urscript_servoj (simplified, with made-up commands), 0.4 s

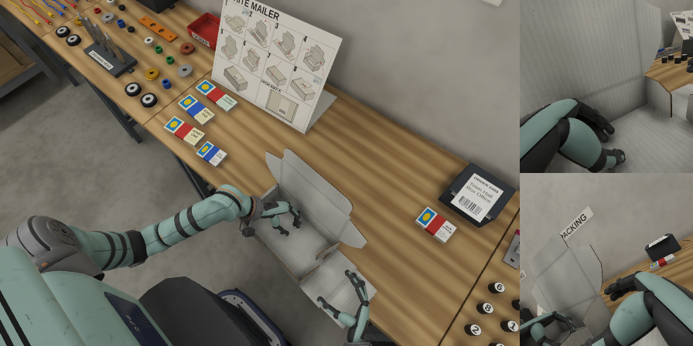R joints -10 22 -5 111 117 -42 6, 385 -151 920, 14 99 -10, 98 -12 15, 74, tips 13 -4 104, 18 83 106, 3 83 106. L joints 12 12 -21 112 49 -72 49, 436 28 869, -3 -58 -81, -98 19 -10, 22, tips 12 -21 105, 17 -57 105, 3 -55 105. Torso joints 283. Base. Camera 238 -137 1678, 29 38 -88, 69 -72 -8
right: servoj([-0.1819, 0.3785, -0.0888, 1.9460, 2.0366, -0.7394, 0.1074])
right: rq_move(19)
right: set_thumb([0.013, -0.004, 0.104])
right: set_index([0.018, 0.083, 0.106])
right: set_middle([0.003, 0.083, 0.106])
left: servoj([0.2181, 0.2082, -0.3694, 1.9466, 0.8603, -1.2506, 0.8473])
left: rq_move(186)
left: set_thumb([0.012, -0.021, 0.105])
left: set_index([0.017, -0.057, 0.105])
left: set_middle([0.003, -0.055, 0.105])
set_torso([0.283])
set_base([0.000, 0.000, 0.0000])

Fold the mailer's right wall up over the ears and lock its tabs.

right: servoj([-0.3991, 0.2194, 0.1045, 1.9036, 2.3097, -0.9602, -0.3365])
right: set_thumb([0.013, -0.004, 0.105])
left: servoj([0.2189, 0.2095, -0.3744, 1.9188, 0.8606, -1.2562, 0.8468])
left: rq_move(175)
left: set_middle([0.002, -0.062, 0.107])
set_base([0.000, 0.000, 0.0002])
